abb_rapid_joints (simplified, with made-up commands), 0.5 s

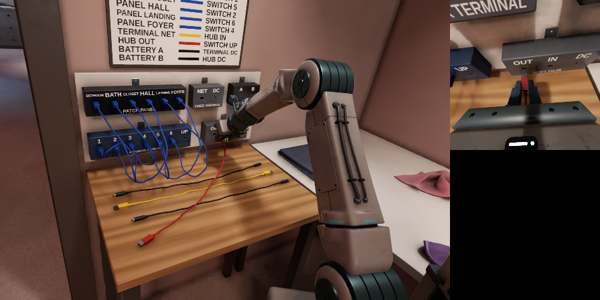R joints 73 37 5 88 33 14 -43, 346 -662 106, 40 -58 -71, -83 -55 -2, 14. Torso joints 404. Base. Camera 303 333 555, 2 -89 -45, -99 -8 11
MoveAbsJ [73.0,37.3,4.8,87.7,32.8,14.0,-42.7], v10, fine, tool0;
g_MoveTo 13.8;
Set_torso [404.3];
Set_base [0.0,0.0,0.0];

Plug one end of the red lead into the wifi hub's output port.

MoveAbsJ [71.4,38.8,2.8,84.2,32.2,16.2,-40.9], v30, fine, tool0;
g_MoveTo 0.0;
Set_base [0.2,0.0,0.0];
